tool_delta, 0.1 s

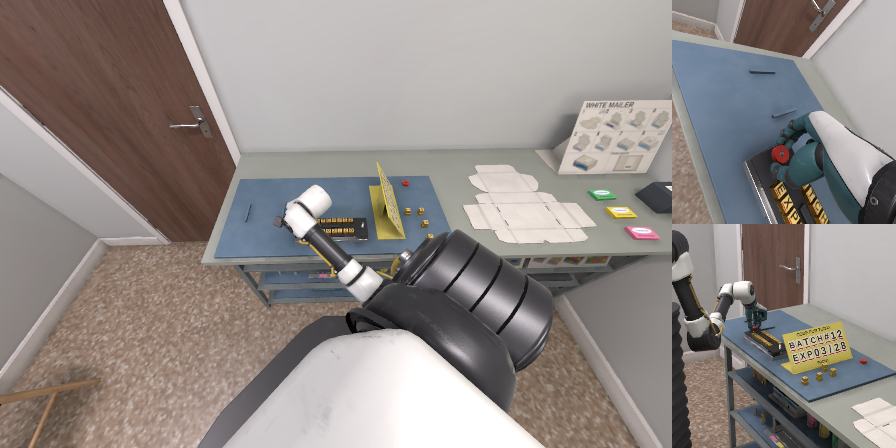R -129 627 473, 1 100 0, -59 1 80, 29, tips 16 25 124, 24 68 126, 7 69 125, -10 40 66, -21 39 59. Base. Head -46 53. Camera 1548, 0 80 60, 100 0 0

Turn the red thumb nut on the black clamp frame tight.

R500500499499501441501t500500500i500500500m500501500r500500500l500500500 B500500500
